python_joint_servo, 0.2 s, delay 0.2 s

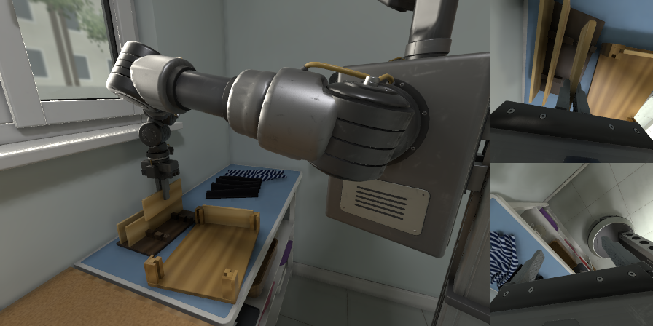R joints 135 64 -132 124 -79 15 55, 399 -438 211, 0 0 -100, -100 0 0, 110. L joints 105 20 -124 68 -67 24 -105, 640 267 141, 0 0 -100, -90 -44 0, 8. Torso joints 704. Base. Camera -36 549 456, 68 -67 -29, -70 -71 -2
right.servo_j([2.354, 1.112, -2.301, 2.171, -1.385, 0.261, 0.962])
right.gripper.move(0.110)
left.servo_j([1.837, 0.352, -2.172, 1.193, -1.177, 0.415, -1.836])
left.gripper.move(0.008)
torso.move(0.704)
base.move(0.000, 0.000, 0.000)

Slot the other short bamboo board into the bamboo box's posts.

right.servo_j([2.355, 1.114, -2.301, 2.171, -1.386, 0.260, 0.961])
left.servo_j([1.860, 0.517, -2.053, 1.496, -1.255, 0.274, -1.398])
left.gripper.move(0.000)
